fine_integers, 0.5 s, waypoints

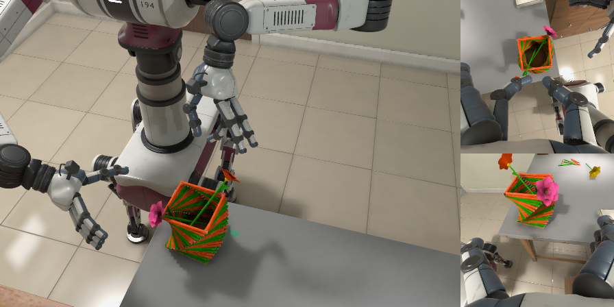R 568 128 878, -15 88 -46, 98 17 0, 126, tips 0 -97 130, 23 95 133, 0 96 133, -23 96 133. L 446 304 1035, 40 -9 -91, -29 -96 -4, 16, tips 0 18 145, 23 -102 129, 0 -16 147, -23 -103 129. Camera 1050 537 1661, -66 -19 -73, -28 96 0
56768,12833,87781,-13853,-16555,-8503,12610,0,-9691,13007,2303,9468,13320,0,9610,13261,-2303,9576,13267,44621,30374,103530,30094,-4589,6554,1610,0,1765,14487,2303,-10212,12913,0,-1615,14657,-2303,-10272,12908

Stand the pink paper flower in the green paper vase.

done
